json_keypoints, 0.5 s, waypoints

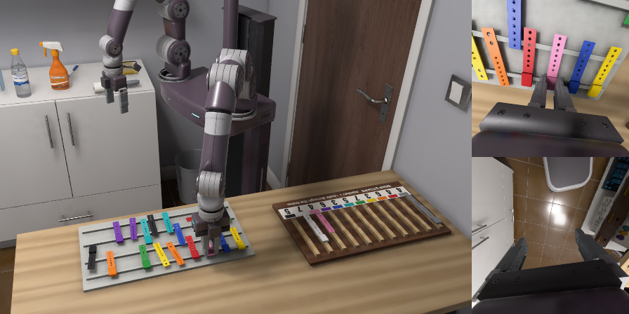R 308 -202 178, 0 0 -100, 0 100 0, 94. L 414 493 30, 0 0 -100, -93 37 0, 19. Base. Camera 1026 1266 950, -57 -63 -53, -76 65 3
{"right": {"points": [307.6, -201.2, 298.2, 308.1, -258.8, 178.5, 308.2, -144.8, 177.9]}, "left": {"points": [413.3, 492.9, 150.3, 395.8, 500.4, 30.3, 431.9, 485.9, 30.4]}, "base": [0.0, 0.0, 0.000]}

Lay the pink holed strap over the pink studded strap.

{"right": {"points": [307.5, -201.4, 298.2, 308.1, -258.8, 178.4, 308.2, -144.8, 178.0]}, "left": {"points": [385.5, 511.3, 186.3, 376.7, 515.3, 66.3, 395.3, 507.7, 66.4]}}
